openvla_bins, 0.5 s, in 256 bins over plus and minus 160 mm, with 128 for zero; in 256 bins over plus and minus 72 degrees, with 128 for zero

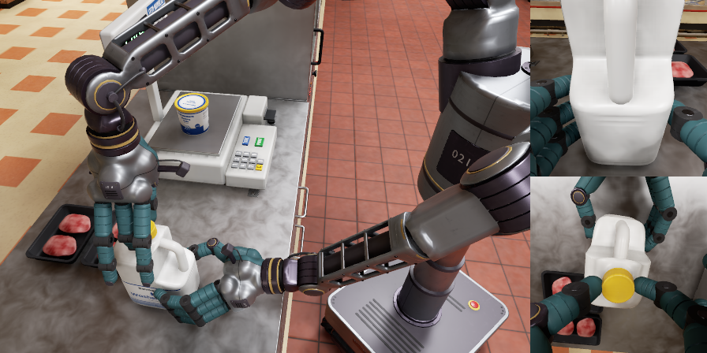R -265 110 837, 0 73 68, -4 68 -73, 40, tips 0 -36 231, 37 124 232, 0 32 233, -37 124 232. L -219 260 968, -95 10 29, 15 -68 72, 110, tips 0 74 232, 37 -65 234, 0 -64 234, -37 -62 235. Camera 921, 0 -74 -67

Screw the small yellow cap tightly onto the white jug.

128 129 128 128 130 130 61 128 114 131 128 133 126 128 145 132 128 133 125 128 128 128 128 128 128 120 128 135 129 128 125 129 128 125 129 128 124 129
